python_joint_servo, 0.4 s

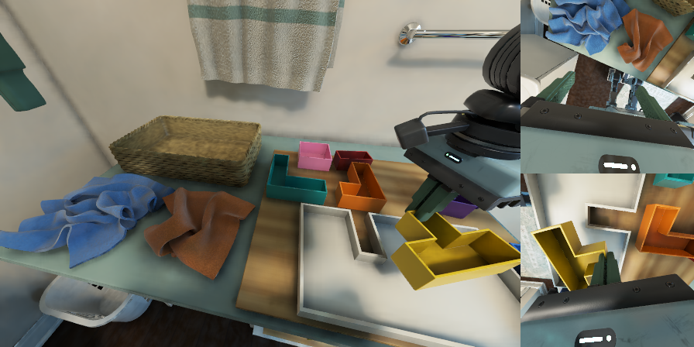R joints 154 57 -91 120 -67 100 -34, 434 -254 104, 0 1 -100, 99 16 0, 2. L joints 20 138 54 98 140 -104 45, 414 264 287, 0 0 -100, 0 -100 0, 110. Torso joints 219. Base. Camera 257 0 327, 78 0 -63, 0 -100 0
right.servo_j([2.687, 1.000, -1.587, 2.098, -1.168, 1.750, -0.595])
right.gripper.move(0.002)
left.servo_j([0.357, 2.401, 0.946, 1.716, 2.446, -1.811, 0.792])
left.gripper.move(0.110)
torso.move(0.219)
base.move(0.000, 0.000, 0.000)

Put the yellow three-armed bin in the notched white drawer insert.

right.servo_j([2.700, 1.015, -1.542, 2.216, -1.109, 1.746, -0.214])
right.gripper.move(0.000)
left.servo_j([0.355, 2.401, 0.945, 1.720, 2.444, -1.807, 0.793])
torso.move(0.220)
